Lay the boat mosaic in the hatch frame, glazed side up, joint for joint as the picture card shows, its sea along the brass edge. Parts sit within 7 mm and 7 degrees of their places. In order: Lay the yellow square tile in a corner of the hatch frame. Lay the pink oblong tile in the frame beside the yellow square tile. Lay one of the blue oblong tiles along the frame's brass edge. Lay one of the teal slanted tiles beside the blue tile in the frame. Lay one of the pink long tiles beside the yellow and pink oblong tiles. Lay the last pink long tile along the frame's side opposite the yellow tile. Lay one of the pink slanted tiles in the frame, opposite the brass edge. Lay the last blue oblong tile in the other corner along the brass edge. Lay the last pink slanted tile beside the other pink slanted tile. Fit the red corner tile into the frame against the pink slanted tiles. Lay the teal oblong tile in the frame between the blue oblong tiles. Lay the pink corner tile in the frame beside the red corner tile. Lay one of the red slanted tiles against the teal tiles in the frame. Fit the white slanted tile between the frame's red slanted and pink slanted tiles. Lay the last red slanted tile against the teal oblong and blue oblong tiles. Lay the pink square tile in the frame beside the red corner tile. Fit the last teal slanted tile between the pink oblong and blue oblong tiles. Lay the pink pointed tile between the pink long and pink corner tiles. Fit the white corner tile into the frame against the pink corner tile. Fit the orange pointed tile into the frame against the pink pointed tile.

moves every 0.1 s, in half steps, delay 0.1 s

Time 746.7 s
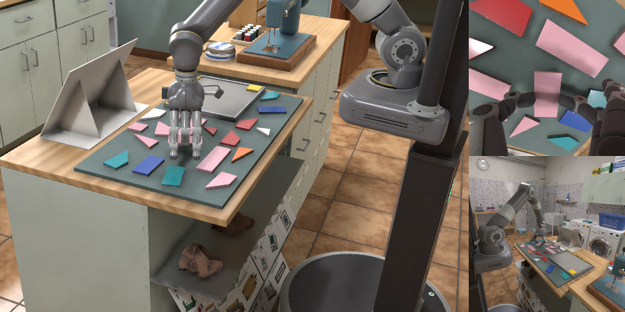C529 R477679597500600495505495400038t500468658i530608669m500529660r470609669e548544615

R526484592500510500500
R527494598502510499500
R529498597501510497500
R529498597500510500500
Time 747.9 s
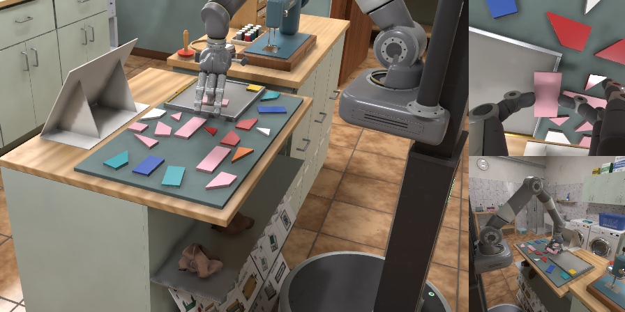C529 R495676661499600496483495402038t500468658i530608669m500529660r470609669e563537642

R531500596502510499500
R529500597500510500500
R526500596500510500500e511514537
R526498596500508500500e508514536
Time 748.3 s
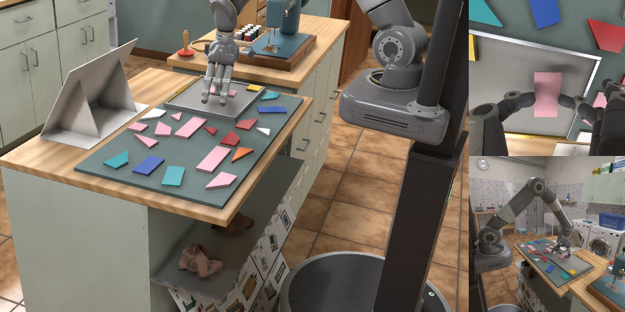C529 R502676683499600496475496403038t500468658i530608669m500529660r470609669e567539651

R528498595500508500500e509516538
R529502597502510499500
R528504595502510499500
R526508585500510500500
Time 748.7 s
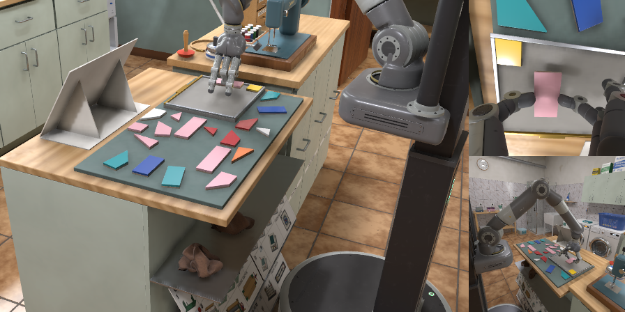C529 R508676704499600496469496405038t500468658i530608669m500529660r470609669e569543660

R522510574501508502500
R516512557503506501500
R512510539
R505506520
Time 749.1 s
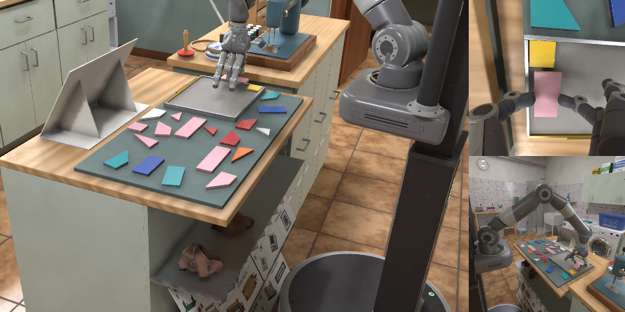C529 R512679719498600496464496407038t500468658i530608669m500529660r470609669e570548668

hold
hold
hold
hold
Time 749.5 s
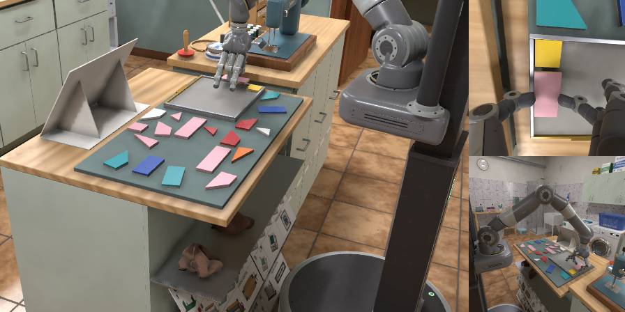C529 R513679721498600497464496407038t500468658i530608669m500529660r470609669e570550669

R502508499
R504516498
R502516499
R500514500
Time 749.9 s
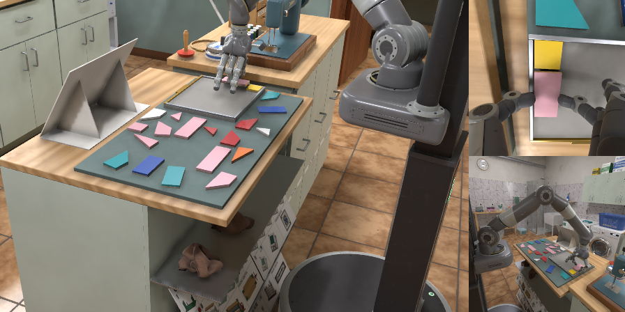C529 R513682720499600497464496407038t500468658i530608669m500529660r470609669e570550669

R500512500
R500512500
R503508501
R505502502
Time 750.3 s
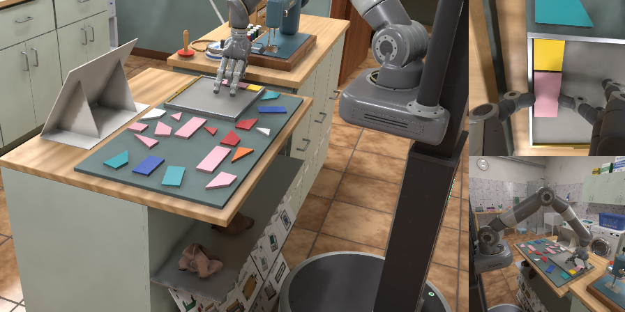C529 R513685720499600497464496407038t500468658i530608669m500529660r470609669e569552670

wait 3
Rt500502499m500498499
Rt500501500m500499500
Rt500498500m500502500
Rt500497500m500503500
hold
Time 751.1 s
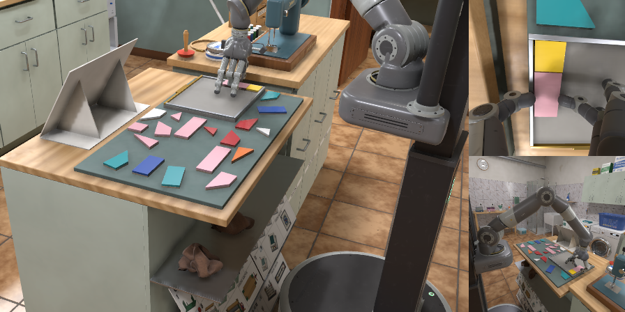C529 R514684721498600497464496407038t500468658i530608669m500530660r470609669e570552670

Ri500508495r500507495
Ri500512492r500511492
Ri500513490r500512491
R500498500i500509493r500509493
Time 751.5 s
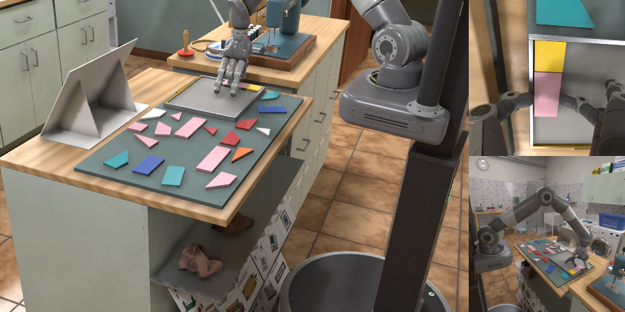C529 R514684721498600497464496407044t500466658i530614666m500532660r470614665e570552670

R500494500i500506495r500506495
R505484493
R513474481500496500500i500501499
R521470465500490500500r500501499
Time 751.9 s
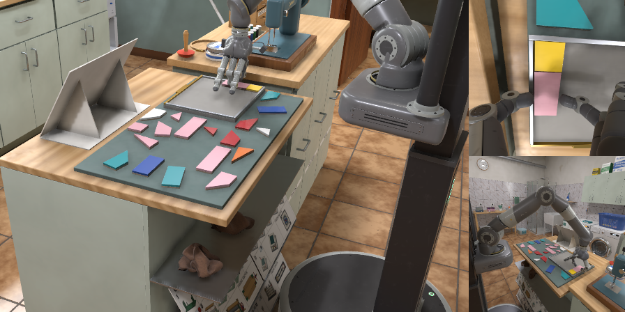C529 R514683720498600497464496407044t500465658i530624658m500532660r470624658e570551670

R531472449500484500500
R540478436499480498500i500502498
R547484426499478498500
R550492420499476498500i500503497
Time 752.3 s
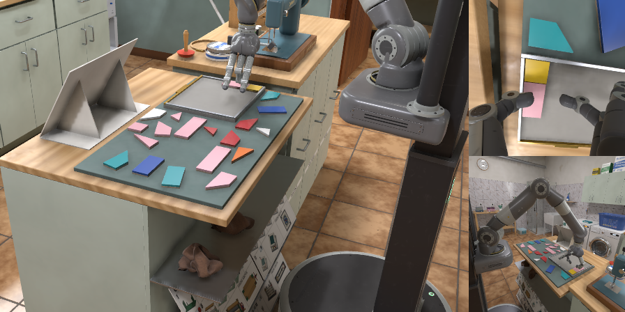C529 R521677710499600497475497403044t500465658i530622659m500532660r470623658e576541664

R552498419497476499500r500502498
R552502419497476499500
R551506418498476501500
R549512423500478500500i500504496
